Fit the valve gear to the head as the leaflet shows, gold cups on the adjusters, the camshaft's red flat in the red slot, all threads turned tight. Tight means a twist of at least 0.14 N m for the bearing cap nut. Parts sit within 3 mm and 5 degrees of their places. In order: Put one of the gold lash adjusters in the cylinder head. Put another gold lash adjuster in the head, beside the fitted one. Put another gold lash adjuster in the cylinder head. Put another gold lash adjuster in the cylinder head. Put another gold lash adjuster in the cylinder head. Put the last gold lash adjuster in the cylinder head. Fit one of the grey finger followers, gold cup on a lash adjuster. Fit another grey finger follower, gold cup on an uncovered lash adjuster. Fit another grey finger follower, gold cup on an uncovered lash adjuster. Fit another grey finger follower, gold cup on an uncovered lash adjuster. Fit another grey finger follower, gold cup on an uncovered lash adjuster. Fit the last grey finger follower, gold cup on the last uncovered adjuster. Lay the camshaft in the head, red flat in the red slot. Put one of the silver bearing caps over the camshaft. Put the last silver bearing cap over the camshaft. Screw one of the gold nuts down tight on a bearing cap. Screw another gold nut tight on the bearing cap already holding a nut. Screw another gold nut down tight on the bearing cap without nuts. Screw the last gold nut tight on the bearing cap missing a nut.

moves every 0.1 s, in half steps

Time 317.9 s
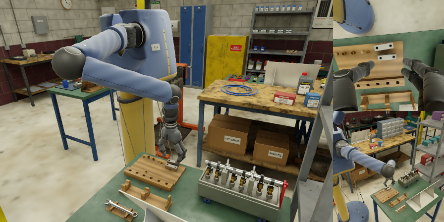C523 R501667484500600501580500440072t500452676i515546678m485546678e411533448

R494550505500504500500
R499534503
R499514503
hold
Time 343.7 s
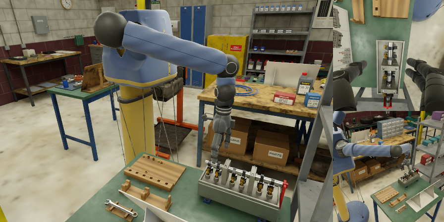C523 R551630445500600500546500589100t500433677i515556678m485556678e450506447

R443520529501474502500t500509500i500488495m500488496e454510495
R443520529501474502500t500509500i500488491m500488492e459510497
R445520528500474500500t500510500i500487485m500487486
R445520530500474500500t500510500i500488486m500487485
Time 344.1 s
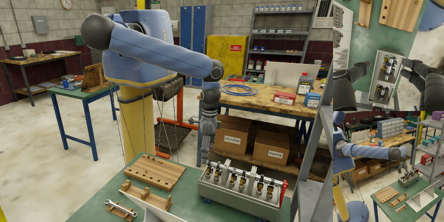C523 R539635450499600500527500596074t500444677i515540669m485541670e440507446

R443520529500474500500t500511496i500489491m500489490
R443522529500474500500t500512490i500490496m500490495
R443524529500476500500t500512485i500489499m500490499e459512501
R445524528501476502500t500512486i500488500m500487500
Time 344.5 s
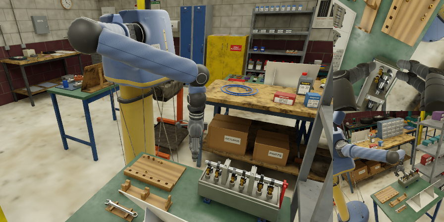C523 R526641456500600499508501600046t500459668i515527660m485527660e429510446

R446524527501474502500t500510491i500495500m500493500
R445524528502474499500t500508496i500495500m500495500
R445522528502476499500t500506499i500497500m500497500
R443524529500476500500t500505500
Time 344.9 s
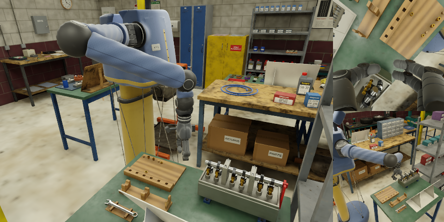C523 R514646461500600500489500599027t500470659i515519660m485519660e419513447

R445524530500474500500t500507500
R445524530500474500500t500507500e444532508
R445524528500474500500t500506500e445536510
R443524529500474500500t500505500
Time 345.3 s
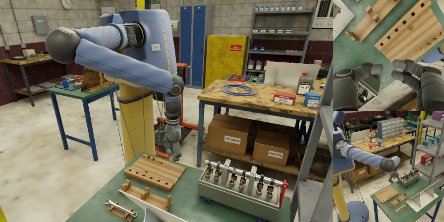C523 R502652467500600500470500595018t500477659i515518660m485518660e408518448

R445522528500476500500t500501499i500498499m500499499
R445524528500476500500t500502498i500497498m500497498
R445524528500474500500t500500499i500499499m500499499
R445524528500474500500t500502501i500501501m500501501
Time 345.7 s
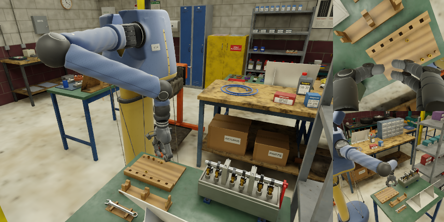C523 R490658472500600500452500588014t500480657i515516659m485516659e397522451

R445524530500474500500t500501501
R445524528500476500500i500501501m500501501e442528522
R442522527500476500500
R446526527500476500500
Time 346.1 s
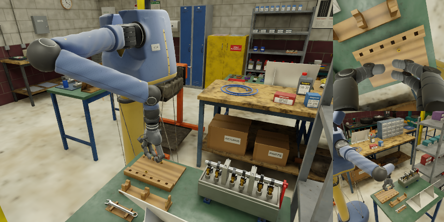C523 R477664477500600500436500577014t500481659i515517660m485517660e385527455

R454528524500478500500
R465532519500484500500
R477532513500490500500
R489532509500494500500
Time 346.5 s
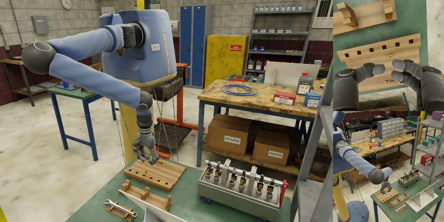C523 R470671481500600500427500568014t500481659i515517660m485517660e380529457

R495530504e499518503
R499532503e501522502
R497532503
R499528503
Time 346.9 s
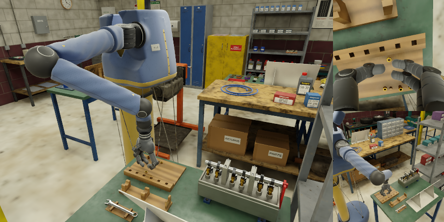C523 R469679481500600500426500567014t500481659i515517660m485517660e382533457

R501524502
R501518502
hold
hold
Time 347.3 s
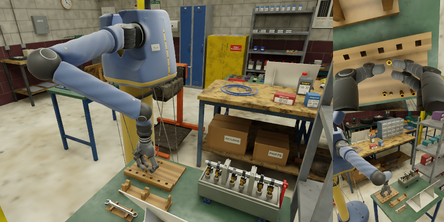C523 R469683481500600500426500567014t500481659i515517660m485517660e383535456

hold
hold
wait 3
R501498502
hold
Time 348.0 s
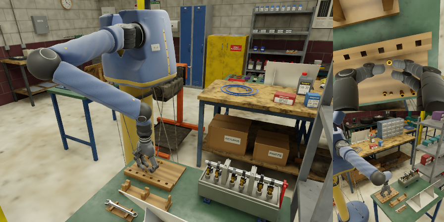C523 R469683481500600500426500567014t500481659i515517660m485517660e383535456

hold
hold
R499504503498498501500
R498512505
R498516505
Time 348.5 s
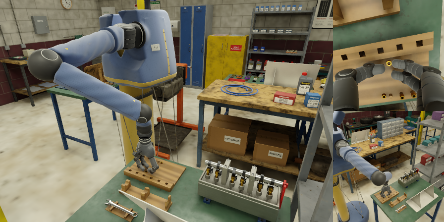C523 R469685481500600499425500567014t500481659i515517660m485517660e384536456

R499514503
hold
hold
Rt500504500i500496500m500495500
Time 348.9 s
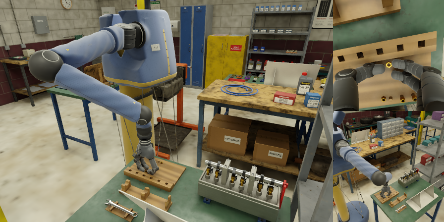C523 R469687481500600499425500567014t500481659i515517660m485517660e385537455

Rt500505500i500495500
R501498502t500505500i500495500m500495500
Rt500504500i500495500m500495500
Rt500499500i500499500m500495500
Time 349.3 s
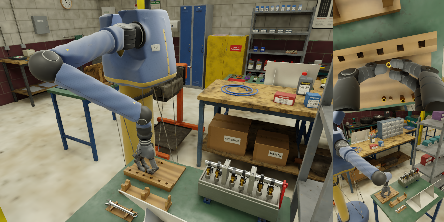C523 R469687481500600499425500567005t500485659i515514661m485511660e385537455

Rm500495500
Rt500501499i500497498m500500499
Rt500504498i500496498m500500498
Rt500505498i500496498m500499498
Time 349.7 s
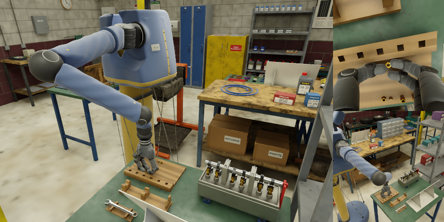C523 R469687481500600499425500567004t500485659i515513661m485509659e385537455

Rt500505497
Rt500505497i500494497m500498499
Rt500505497
hold
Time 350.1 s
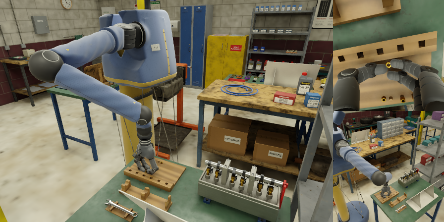C523 R469687481500600499425500567003t500485659i515513661m485507658e385537455

R499496503
R499484503500498500500
R503468503
R514448498500494500500
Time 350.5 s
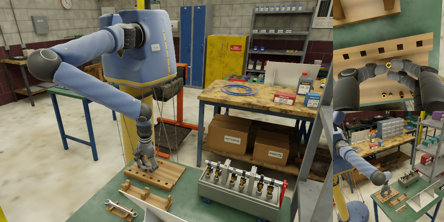C523 R469683481500600499425500566003t500485659i515513661m485507658e384535456

R527434492500488500500
R550438484500476500500e524478489
R572448474501466502500e554482478
R591452467501458502500e575480472
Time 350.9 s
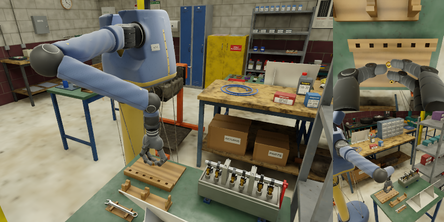C523 R481670476500600500413500549003t500485659i515513661m485507658e389531454

R598452464498452501500
R598452464498452501500
R596452465500452500500
R595450463500452500500
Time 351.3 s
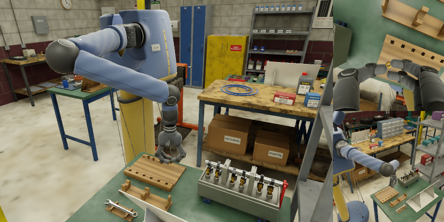C523 R503661468501600500401501514003t500485659i515513661m485507658e406527449

R595450463500452500500e581476485
R598452464500452500500e584470486
R600452463497452499500e584474490
R598452464497452499500e578474493
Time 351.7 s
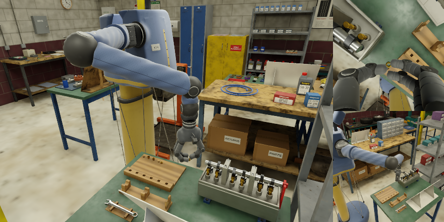C523 R524651459501600500402501478003t500485659i515513661m485507658e424521446

R595452463499452498500e582474497
R597454462500452500500
R598460464498452501500
R600468463497450499500
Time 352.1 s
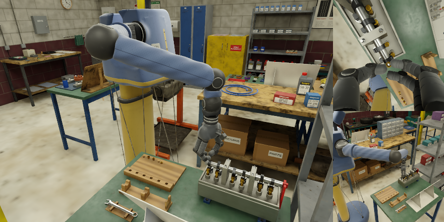C523 R546643451500600501417501444003t500485659i515513661m485507658e443515446

R601468462499450498500
R601472460499450498500e602480515
R601474462497450499500
R600476463497450499500
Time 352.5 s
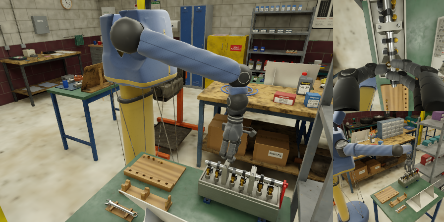C523 R568638442500600501444501417003t500485659i515513661m485507658e465510449

R598476464497452499500
R582482469497458499500
R564488477497468499500
R540506486497478499500
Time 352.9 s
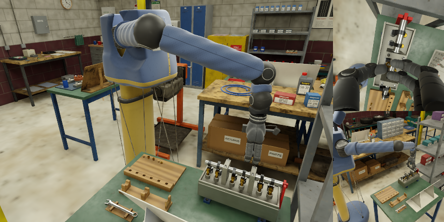C523 R585635435500600501470501405003t500485659i515513661m485507658e483508455

R521524493497488499500
R506532499
R501528502
R499516503
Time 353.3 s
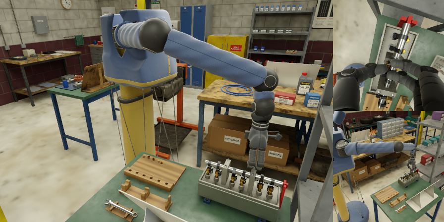C523 R587642434500600501473501404003t500485659i515513661m485507658e488512456

hold
R500496504
hold
hold
hold
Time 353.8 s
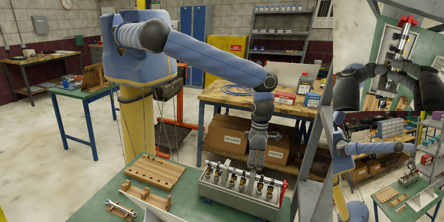C523 R587642434501600500473500404003t500485659i515513661m485507658e488512456

hold
hold
R498496505
R498496505500498500500
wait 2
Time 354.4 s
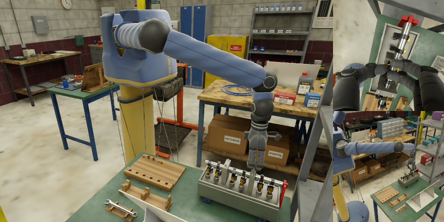C523 R586642434501600500474501403003t500485659i515513661m485507658e487512456

R502500504
R503504505
R501506506
R500506504
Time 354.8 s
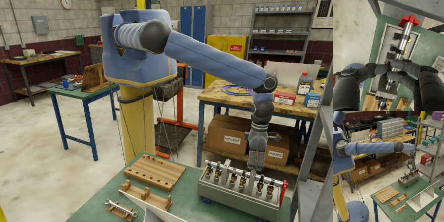C523 R587643435501600500474501403003t500485659i515514661m485507658e488513456

hold
hold
hold
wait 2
R501498506503544501500t500506497i500490495m500498499
